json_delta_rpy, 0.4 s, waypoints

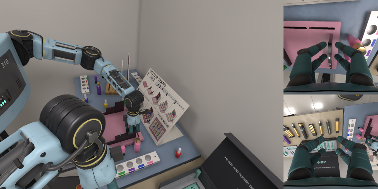R 453 -271 376, 15 3 -99, -20 98 0, 29, tips 19 -23 131, 19 23 131, -19 23 131, -19 -23 131. L 534 108 106, -2 6 -100, 30 -95 -6, 20, tips 19 18 131, 19 -18 131, -19 -18 131, -19 18 131. Base. Camera 491 -436 767, 12 78 -61, 99 -9 7

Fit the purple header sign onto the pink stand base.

{"right": {"position": {"x": 0.1, "y": 0.0, "z": -0.1}, "thumb": {"thumb_x": 0.0, "thumb_y": 0.5, "thumb_z": 0.1}, "index": {"index_x": 0.0, "index_y": 0.3, "index_z": 0.1}, "middle": {"middle_x": 0.0, "middle_y": 0.3, "middle_z": 0.1}, "ring": {"ring_x": 0.0, "ring_y": -0.3, "ring_z": 0.1}}, "left": {"position": {"x": -13.6, "y": 37.6, "z": 65.8}, "rotation": {"roll": -0.3, "pitch": 0.0, "yaw": -11.3}, "thumb": {"thumb_x": 0.0, "thumb_y": -0.1, "thumb_z": 0.0}, "index": {"index_x": 0.0, "index_y": 0.2, "index_z": 0.1}, "middle": {"middle_x": 0.0, "middle_y": 0.2, "middle_z": 0.1}, "ring": {"ring_x": 0.0, "ring_y": 0.5, "ring_z": -0.6}}, "base": {"forward": 0.0, "left": 0.1, "turn_left": 0.0}}
